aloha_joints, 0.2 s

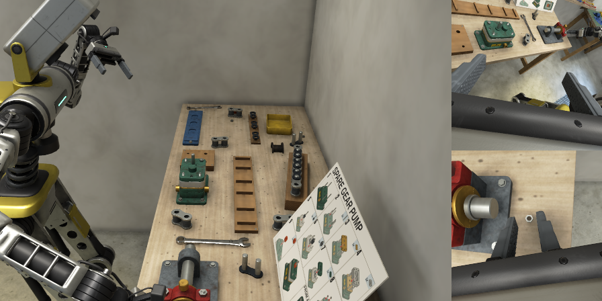R joints 72 88 -96 72 -53 37 -49, 449 -590 66, 59 13 -79, 21 -98 0, 28. L joints -23 51 86 143 -47 91 14, 220 271 350, 54 -70 -47, -59 -71 37, 110. Torso joints 419. Base. Camera 519 -1202 826, 5 88 -47, 100 -5 2
[-0.395, 0.883, 1.493, 2.496, -0.814, 1.597, 0.252, 1.00, 1.261, 1.540, -1.681, 1.263, -0.920, 0.650, -0.854, 0.25, 0.419, 0.000, 0.000, 0.000]

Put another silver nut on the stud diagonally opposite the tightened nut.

[-0.395, 0.883, 1.493, 2.496, -0.813, 1.597, 0.252, 1.00, 1.246, 1.525, -1.686, 1.252, -0.905, 0.633, -0.867, 0.25, 0.419, 0.000, 0.000, 0.000]
